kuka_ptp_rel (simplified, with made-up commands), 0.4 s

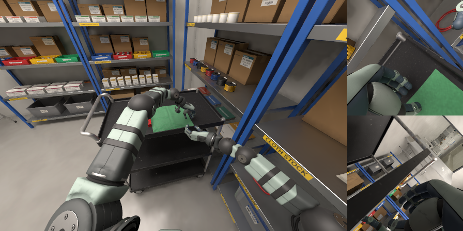R joints 74 13 98 80 15 -10 162, 562 194 904, 73 66 -14, -68 73 -10, 30, tips 13 18 104, 18 60 105, 3 60 105, -10 61 102. L joints 114 16 -12 47 -48 -35 -24, 669 262 878, 2 -2 -100, -71 70 -3, 24, tips 12 -21 104, 18 -58 105, 4 -58 105, -11 -58 102. Torso joints 615. Head 32 39. Camera 129 47 1359, 66 41 -63, 52 -85 0

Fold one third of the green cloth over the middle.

R: PTP_REL {A1 0.00, A2 -0.03, A3 0.00, A4 -0.06, A5 0.01, A6 -0.03, A7 0.00}
R: GRIP(29.4)
L: PTP_REL {A1 -1.48, A2 -0.08, A3 0.13, A4 -0.27, A5 0.39, A6 1.07, A7 -0.61}
L: GRIP(24.6)
